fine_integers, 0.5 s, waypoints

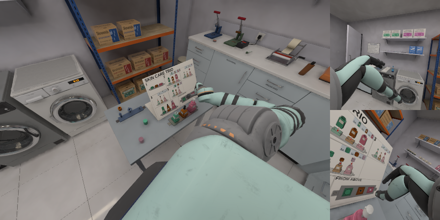R 260 -616 157, 30 -30 -91, 45 -79 41, 14, tips 13 21 105, 13 58 105, 5 36 63. L 283 452 471, 65 -61 -46, -76 -51 -40, 81, tips 13 10 103, 18 -89 104, 3 -89 105. Base. Head -49 51. Camera 43 -57 656, 41 -47 -78, -75 -66 0
26046,-61612,15650,26464,7339,3002,1379,1307,2083,10451,1252,5836,10511,516,3608,6257,28318,45236,47064,21045,-14689,15429,8060,1268,1027,10333,1784,-8897,10428,340,-8946,10526,0,0,0,-8484,8905

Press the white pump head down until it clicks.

26543,-62272,15797,25443,7835,1941,1391,1320,2061,10454,1235,5811,10504,512,3622,6283,28384,45298,47035,21063,-14712,15424,8060,1267,1024,10334,1784,-8896,10429,340,-8945,10527,-7,-21,2,-8468,8906
